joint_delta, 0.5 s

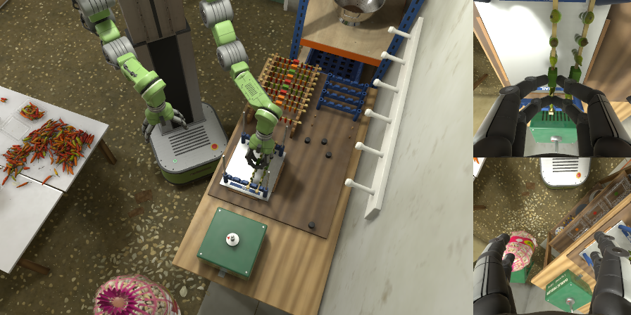R joints -11 -30 90 58 105 164 26, 441 -127 255, 0 0 -100, 0 100 0, 126, tips 18 -74 147, 18 74 147, -18 74 147, -18 -74 147. L joints 2 18 23 59 159 107 10, 631 164 106, 21 -22 -95, 70 71 -1, 9, tips 18 12 146, 18 -12 146, -18 -6 144, -18 5 144. Torso joints 808. Base. Camera 1180 -143 1373, -42 17 -89, 38 92 -1

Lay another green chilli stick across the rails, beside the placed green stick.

R500503499498500500500500 L501502490496510480507491t500494498i500508497m500502499r500498499 B500500500
